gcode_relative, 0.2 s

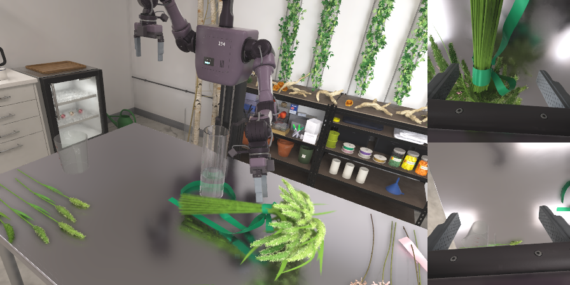R 503 -94 450, 0 0 -100, 0 100 0, 110. L 655 526 123, 38 38 -84, -87 -15 -46, 109. Camera 1364 739 658, -78 -45 -45, -53 85 8

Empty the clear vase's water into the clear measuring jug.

T1 G91 G1 X0.1 Y0.0 Z0.0
T2 G91 G1 X-13.1 Y-5.6 Z3.1 A3.7 B-2.7 C-7.2 S110.0
